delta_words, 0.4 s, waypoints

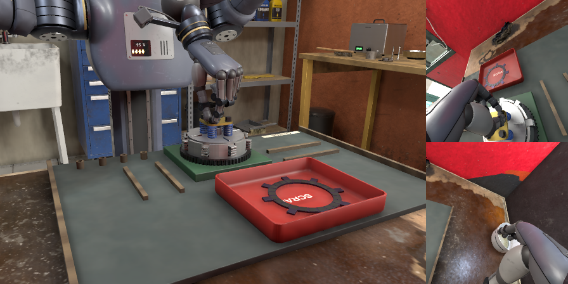R -342 -29 505, 0 100 0, 1 0 -100, 96, tips 15 -12 123, 21 106 124, 4 106 125, -13 107 122, -28 104 102. L 2 161 646, 0 100 0, -72 0 70, 0, tips 16 -35 124, 16 -55 125, 7 -44 67, -10 -40 59, -21 -41 54. Camera 268, 1 31 95, 100 -2 0

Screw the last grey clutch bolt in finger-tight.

R right 0 tipaway 0 L right 0 cw 49t500488496i502511496m500500497r500499497l500499498
